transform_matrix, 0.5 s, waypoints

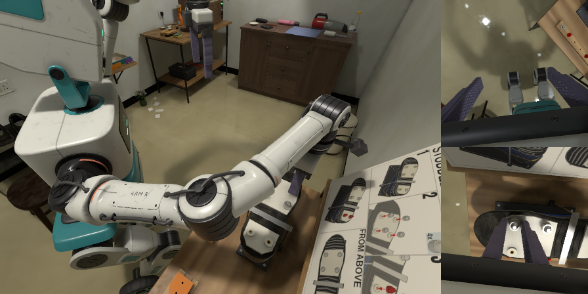R 577 -336 169, 0 0 -100, -83 -56 0, 28. L 433 81 387, 0 0 -100, 0 -100 0, 128. Base. Camera 251 -575 660, 25 67 -70, 93 -36 0
right matrix: 0.558 -0.830 -0.001 0.577 -0.830 -0.558 0.003 -0.336 -0.003 -0.001 -1.000 0.169; gripper: 0.028
left matrix: 1.000 0.002 0.000 0.433 0.002 -1.000 -0.001 0.081 0.000 0.001 -1.000 0.387; gripper: 0.128
base: 0.000 0.000 0.000

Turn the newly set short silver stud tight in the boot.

right matrix: 0.983 -0.182 -0.002 0.577 -0.182 -0.983 0.004 -0.336 -0.003 -0.003 -1.000 0.169; gripper: 0.022
